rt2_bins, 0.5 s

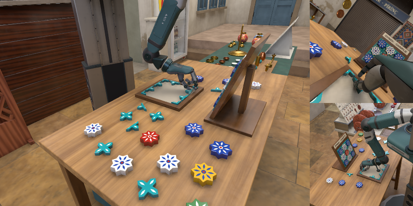R 354 250 30, 31 28 -91, 75 52 41, 6, tips 15 32 124, 16 62 126, 6 44 74. Base. Camera 954 -259 392, -77 41 -49, 48 87 -4

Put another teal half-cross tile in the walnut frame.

0 135 129 128 137 134 119 240 128 128 128 128 128 128 128 128 128 128 128 128
